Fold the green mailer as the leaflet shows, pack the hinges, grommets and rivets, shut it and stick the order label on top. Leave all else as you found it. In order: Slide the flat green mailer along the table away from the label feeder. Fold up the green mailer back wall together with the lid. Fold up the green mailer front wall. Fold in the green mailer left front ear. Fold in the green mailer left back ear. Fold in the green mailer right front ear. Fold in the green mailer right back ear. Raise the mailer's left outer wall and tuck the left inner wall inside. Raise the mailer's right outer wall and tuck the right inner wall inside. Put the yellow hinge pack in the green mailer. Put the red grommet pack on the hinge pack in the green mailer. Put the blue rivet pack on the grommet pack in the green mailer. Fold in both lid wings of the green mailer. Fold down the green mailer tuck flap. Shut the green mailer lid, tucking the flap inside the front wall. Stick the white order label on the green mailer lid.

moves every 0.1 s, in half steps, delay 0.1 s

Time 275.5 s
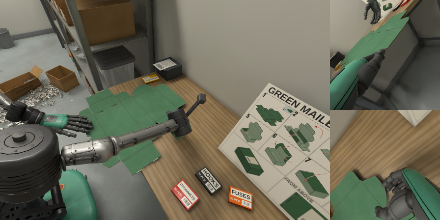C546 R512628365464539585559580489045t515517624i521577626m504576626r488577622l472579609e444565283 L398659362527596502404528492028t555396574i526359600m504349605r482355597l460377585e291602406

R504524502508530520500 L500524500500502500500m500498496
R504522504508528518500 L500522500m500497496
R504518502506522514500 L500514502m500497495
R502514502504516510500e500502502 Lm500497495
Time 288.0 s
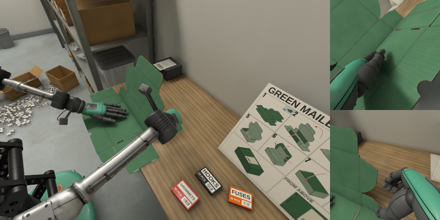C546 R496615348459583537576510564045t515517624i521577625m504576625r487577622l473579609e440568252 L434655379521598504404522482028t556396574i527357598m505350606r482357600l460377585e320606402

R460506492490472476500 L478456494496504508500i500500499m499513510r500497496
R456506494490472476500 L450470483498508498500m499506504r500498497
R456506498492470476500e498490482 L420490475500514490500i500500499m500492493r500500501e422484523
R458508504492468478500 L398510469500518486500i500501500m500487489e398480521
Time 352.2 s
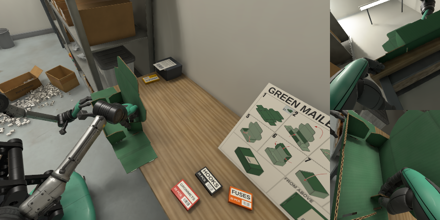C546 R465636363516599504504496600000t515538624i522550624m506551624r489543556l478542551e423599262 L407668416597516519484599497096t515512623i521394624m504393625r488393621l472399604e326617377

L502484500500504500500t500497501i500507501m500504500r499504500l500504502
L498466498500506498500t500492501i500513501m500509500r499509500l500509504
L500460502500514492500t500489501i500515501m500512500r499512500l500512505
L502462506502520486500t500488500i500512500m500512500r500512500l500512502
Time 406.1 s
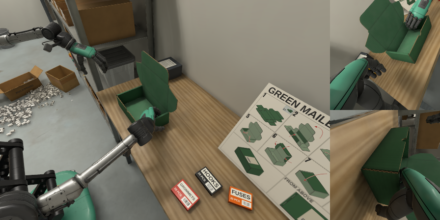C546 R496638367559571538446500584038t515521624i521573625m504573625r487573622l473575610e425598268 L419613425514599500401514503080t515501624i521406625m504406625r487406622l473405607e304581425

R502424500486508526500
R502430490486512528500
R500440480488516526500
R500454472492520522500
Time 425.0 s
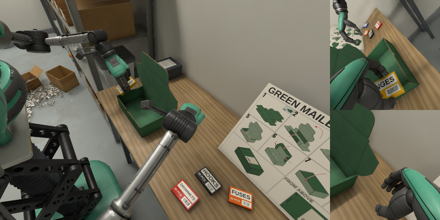C546 R518614346496596527551479583038t515521624i521573625m504573625r487573622l473575610e456590248 L454619405517598512443500582050t515485624i523419625m506420625r490457556l478458551e355586442

L518502476
L539506448
L553508429
L559510423
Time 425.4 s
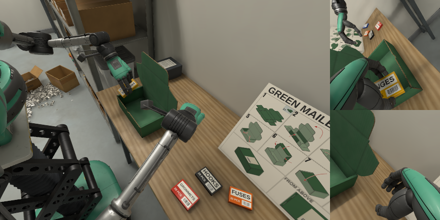C546 R518614346496596526551479583038t515521624i521573625m504573625r487573622l473575610e456590248 L459621398517598512443500582050t515485624i523419625m506420625r490457556l478458551e364590438

L557518429500502498500
L549530443
L532548468
L518562492
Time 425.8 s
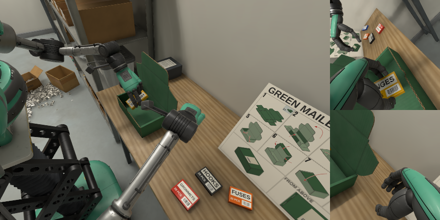C546 R518614346496596526551479583038t515521624i521573625m504573625r487573622l473575610e456590248 L471626384517598512444500583050t515485624i523419625m506420625r490457556l478458551e375594431

L508564504
L504554506
L502540504
L502528502
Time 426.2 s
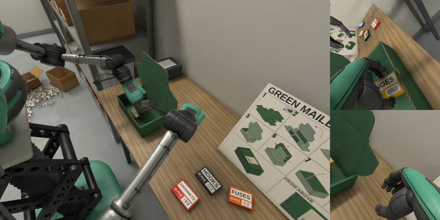C546 R518614346496596526551479583038t515521624i521573625m504573625r487573622l473575610e456590248 L473638384517598512444500583050t515485624i523419625m506420625r490457556l478458551e374597428

L500524500
L498524500
L498516500
hold
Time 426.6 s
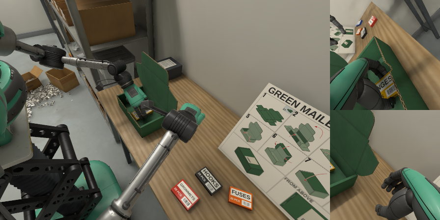C546 R518614346496596527551479583038t515521624i521573625m504573625r487573622l473575610e456590248 L473643384518598511444500583050t515485624i523420625m506421625r490457556l478458551e374598427

hold
hold
L500500500500500500500
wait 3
Lt500492499i500502500m500505499
L500502500t500499500i500501500m500501500
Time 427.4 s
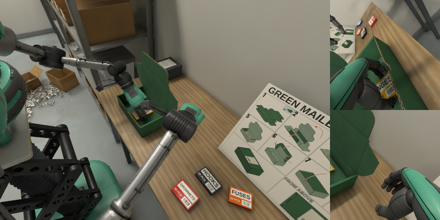C546 R518614346496596527551479583038t515521624i521573625m504573625r487573622l473575610e456590248 L473643384518598511444501583050t515485624i523419625m506420625r490457556l478458551e374598427

L500504500502500502500t500501500i500499500m500499500
Lt500501500i500498500m500499500
Lt500501500i500497500m500498500
Lt500502500i500497500m500497500
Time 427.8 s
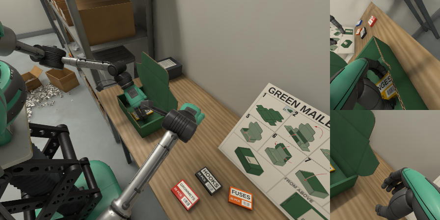C546 R518614346496596527551479583038t515521624i521573625m504573625r487573622l473575610e456590248 L473643384517598511444500583054t515487624i523418625m506419625r490457556l478458551e374598427

Lt500507500i500493500m500495500r500502502l500501502
Lt500506500i501492500r500501504
Lt500504500m500497500r500502507l501502505
Li502493501l501501503
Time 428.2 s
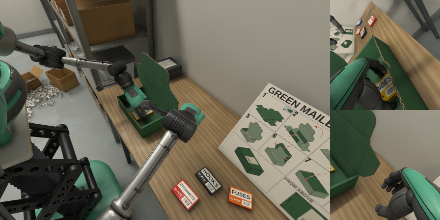C546 R518614346496596527551479583038t515521624i521573625m504573625r487573622l473575610e456590248 L473643384517598511444500583065t515493624i523413625m506414625r490459560l478459554e374598427

Li502494501r500500504l501502504
Lr500500502l501501503
Lr500500502
Lr500500502l500500502
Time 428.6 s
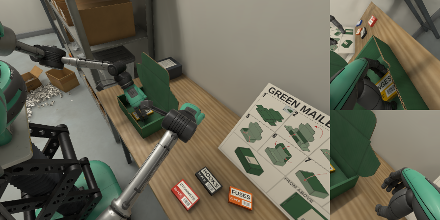C546 R518614346496596527551479583038t515521624i521573625m504573625r487573622l473575610e456590248 L473643384517598511444500583067t515494624i524411626m506413625r490459564l479461558e374598427

Li501497499r500500502
Lr500501501
Li501498499
Rt500499500i500501500 Li501499500
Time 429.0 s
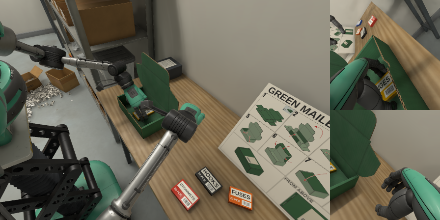C546 R518614346496596527551479583038t515521624i521573625m504573625r487573622l473575610e456590248 L473643384517598511444500583067t515494624i524409625m506413625r490460566l478461559e374598427

Rt500494501i500507502m500504501r500497499 Li501500500
Rt500483502i501515502m500514502r501482490l502490498 Li500501500
Rt500474500i502525500m501524501r502468470l505470484 Li500502500
Rt500475497i502524497m502527499r502472452l506465465
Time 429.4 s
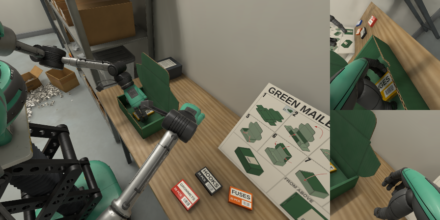C546 R518614346496596527551479583069t515504626i522590627m504587627r488554609l475561606e456590248 L473643384517598511444500583068t515494624i524409625m506413625r490460566l478461559e374598427

Rt500484497m502519498r502486459l504478458 Li500503501
Ri501507498r501498476l501494468
Rl500500484 Li500503501
Rr500501497
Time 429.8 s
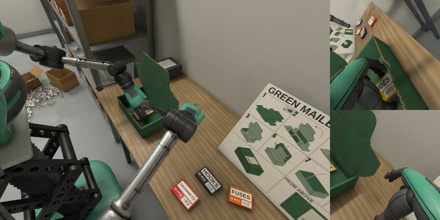C546 R518614346496596527551479583096t515489623i524605624m506606625r490540568l479539563e456590248 L473643384517598511444500583067t515494624i524410625m506413625r490460566l478461559e374598427

R500500486498502500500t500503501i500492501m500496500 L498492500i500503500
R501502452492510500500t500508501m500490500 L496464498502498500500
R501504420486518500500t500511501i500493501m500488500 L498434494
R499504402484522500500t500506500i500495500m500495500 L496416490500498500500
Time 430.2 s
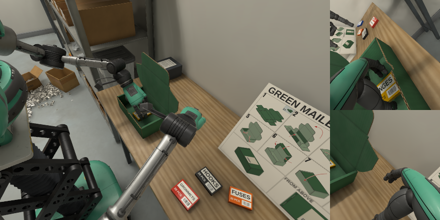C546 R518615336498598522557483581086t515496625i524598625m506597625r490540566l479539560e453587241 L473636384518598512444500583065t515494624i524413626m506413625r490460566l478461559e375597429

R499504394482524500500t500504500i500495500m500496500 L490420498498494500500
R501506392480524500500t500505501i500497500m500497500r500500499l500500499e453478451 L480436522496482500500
R501508392480524502500t500501500m500499500r500500499 L468456546494474500500
R501508394480524502500t500505500i500497500m500498500 L459472562492468500500
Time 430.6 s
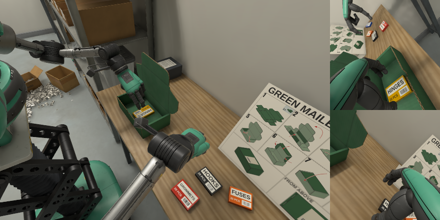C546 R518616316500599511569492572077t515501625i524593625m506593625r490540566l479539560e446582233 L469623386517598511437502577065t515494624i524413626m506413625r490460566l478461559e374594432

R501518404482520500500t501513500i500493500m500494499r500500498l500501498 L455482568490466500500
R501542432488514500500t500499500i500500499m500499500r500500501l501500500 L455486570490464500500
R500560460492508500500i500503500m500502500r500500501 L457488570490464500500
R500566482496504500500l500500501 L457488570490466500500
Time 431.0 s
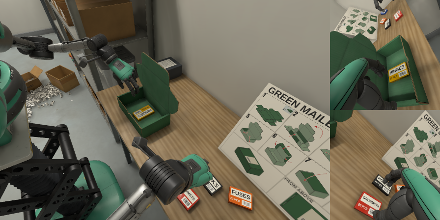C546 R518624298500600501578499563073t515504625i524591625m506591625r490540566l479539559e434584229 L459619402515599508417508556065t515494624i524413626m506413625r490460566l478461559e355591439

R500554496 L457486570492466500500
R500530500 L457486570492464498500
L455486570490464498500
L455486570490466500500
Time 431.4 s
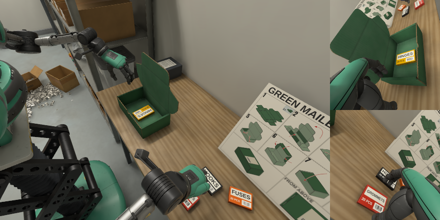C546 R518632297500600500578500563077t515501625i524593625m506593625r490540566l478539559e433586229 L451617415514599505407512535065t515494624i524413626m506413625r490460566l478461559e344587441

L457486568492466500500
L459488564492468500500
L463490558492470500500
L469490548494476500500
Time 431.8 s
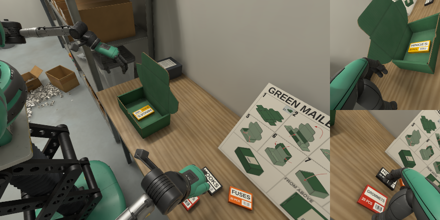C546 R518632297501600500578500563077t515501625i524593625m506593625r490540566l478539559e433586229 L442614429514599501402514511065t515494624i524413626m506413625r490460566l478461559e330577443

L478492534496484500500
L490496516498492500500
hold
hold
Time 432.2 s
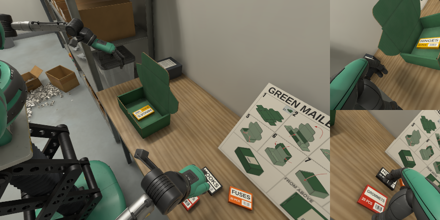C546 R518632297501600500578500562077t515501625i524593625m506593625r490540566l478539559e433586229 L439613435514599500401514500065t515494624i524413626m506413625r490460566l478461559e324569444

R500520498 L500500500
R500538498500502500500
R500542498
R500536500
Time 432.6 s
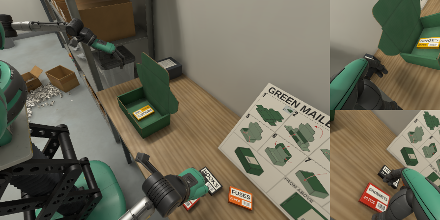C546 R518637297500600500579500562077t515501625i524593625m506593625r490540566l478539559e433587230 L439613435514599500401514500065t515494624i524413626m506413625r490460566l478461559e324569444

R500534500
R500530500
R500520500
hold
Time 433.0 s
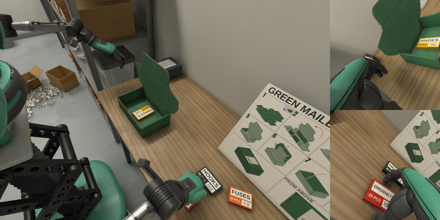C546 R518644297500600500579500562077t515501625i524593625m506593625r490540566l478539559e432589231 L439613435514599500401514500065t515494624i524413626m506413625r490460566l478461559e324569444

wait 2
R498502500t500503500i500495500m500495500
R498504500
Rt500503500i500495500m500495500
Rt500503500i500495500m500495500
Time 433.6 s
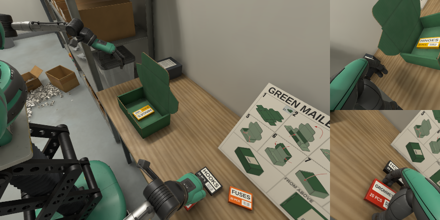C546 R518645297501600500579500562072t515503625i524589625m506589625r490540566l478539559e432589231 L439613435514599500401514500065t515494624i524413626m506413625r490460566l478461559e324569444

Rt500503500i500495500m500495500
Rt500503500i500495500m500495500
Rt500503500i500495500m500495500
Rt500503500i500495500m500495500
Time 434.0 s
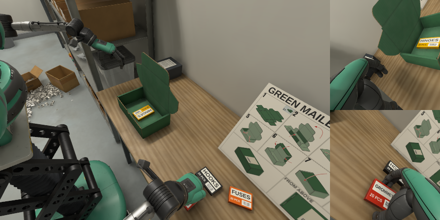C546 R518645297501600500579499562063t515506625i524584625m506584625r490540566l478539559e432589231 L439613435514599500401514500065t515494624i524413626m506413625r490460566l478461559e324569444

Rt500503500i500495500m500495500
Rt500503500i500495500m500495500
Rt500503500i500495500m500495500
R500498498t500504500i500495500m500495500
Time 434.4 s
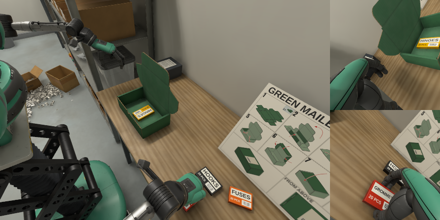C546 R518645297501600500579499562055t515509625i524580625m506578625r490540566l478539559e432589231 L439613435514599500401514500065t515494624i524413626m506413625r490460566l478461559e324569444

R500478500t500499500i500495500m500501500
R502452500t500500499i500499500m500499500
R502428500t500506499i500499499m500497499r500500499
R500418500t501513499i499497499m500494498r500500497l501500497
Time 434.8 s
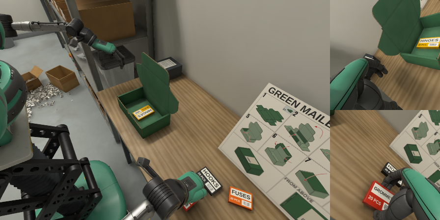C546 R518640297501600500579499562054t515508625i524576626m506577625r490540566l478539559e432588230 L439613435514599500401514500065t515494624i524413626m506413625r490460566l478461559e324569444

R498410504t501515499i499494499m500494498
R496408512t501513500r500500497
R488412532500502500500t500514499i500492499m500492499r500500497l501500498
R477418552l501500498e536474498
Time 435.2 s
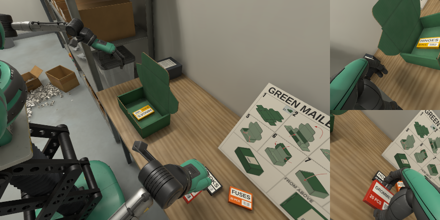C546 R517619299501600500579499562050t515511624i524576625m506576625r490540562l479539557e436584229 L439613435514599500401514500065t515494624i524413626m506413625r490460566l478461559e324569444

R467434574502502498500r500500497l500500498e546468502
R459452590502502498500t501514499r500500497l500500498
R455470600502502498500
R453484604504502498500r500501498l500501498
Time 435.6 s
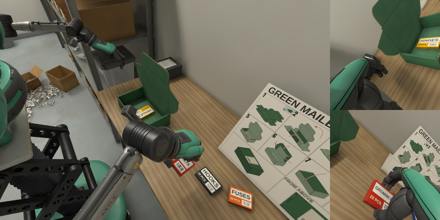C546 R510607315502600501580498560050t515511624i524576625m507575625r490540559l479540554e448576230 L439613435514599500401514500065t515494624i524413626m506413625r490460566l478461559e324569444

R455500598504504498500e564484539
R457510592504504498500e545544560
R457520594504502498500r499501499l500501499 L500500500
R459532594504502496500
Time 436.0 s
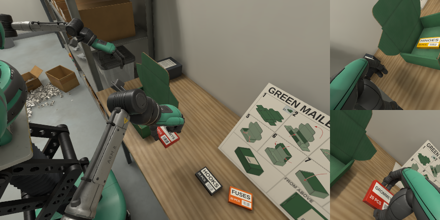C546 R501607336504600502581496558050t515511624i524575625m507575625r491541558l479541552e459581242 L439613435514599500401514500065t515494624i524413626m506413625r490460566l478461559e324569444

R463540582
R469544564502502498500r500501499l500501499
R478538546
R484530534
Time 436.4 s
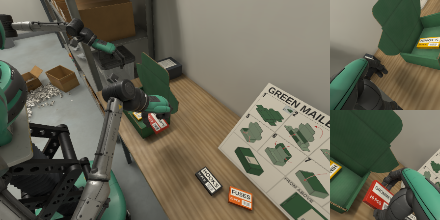C546 R494616352505600503582494557050t515511624i524575625m507575625r490542556l478542551e459593255 L439613435514599500401514500065t515494624i524413626m506413625r490460566l478461559e324569444

R490518520
hold
R498500500502500500500
hold
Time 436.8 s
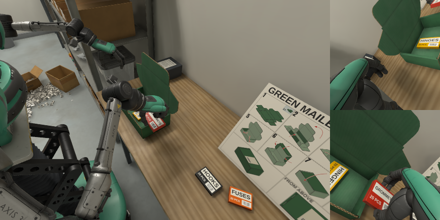C546 R492619356506600503582493557050t515511624i524575625m507575625r490542556l478542551e459595257 L439613435514599500401514500065t515494624i524413626m506413625r490460566l478461559e324569444

R498500500
R486502522
R469504548
R453506572
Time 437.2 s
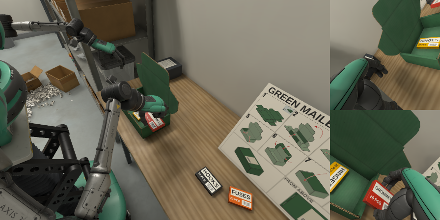C546 R490619359505600504582493557050t515511624i524575625m507575625r490542556l478542551e459598262 L439613435514599500401514500065t515494624i524413626m506413625r490460566l478461559e324569444

R445508583
R441510587
R443510587
R459526572500500502500
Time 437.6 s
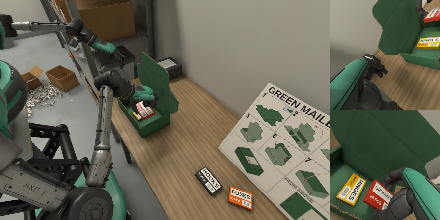C546 R479621376506600504582493557050t515511624i524575625m507575625r490542556l478542551e457605282 L439613435514599500401514500065t515494624i524413626m506413625r490460566l478461559e324569444

R479546550498500504500e490508542
R498558526496500504500
R508556512496500504500
R506546504498500504500
